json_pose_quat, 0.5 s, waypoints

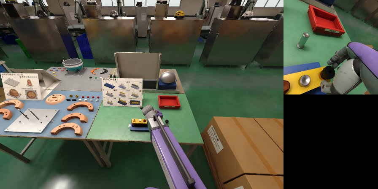R 629 174 116, -1 1 -100, 79 -61 -1, 41, tips 15 20 122, 21 75 123, 4 76 123, -13 75 120, -28 77 107. Base. Camera 39 187 894, 74 13 -66, 17 -98 0
{"arm": {"position": [0.629, 0.174, 0.116], "rotation": [0.006, -0.898, -0.439, 0.001], "gripper": 0.041, "thumb": [0.015, 0.020, 0.122], "index": [0.021, 0.075, 0.123], "middle": [0.004, 0.076, 0.123], "ring": [-0.013, 0.075, 0.120], "little": [-0.028, 0.077, 0.107]}, "base": [0.000, 0.000, 0.000]}

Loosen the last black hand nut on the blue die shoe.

{"arm": {"position": [0.631, 0.172, 0.117], "rotation": [-0.002, -0.992, 0.123, 0.000], "gripper": 0.036, "thumb": [0.015, 0.023, 0.122], "index": [0.021, 0.071, 0.123], "middle": [0.004, 0.072, 0.122], "ring": [-0.013, 0.071, 0.120], "little": [-0.028, 0.074, 0.107]}}
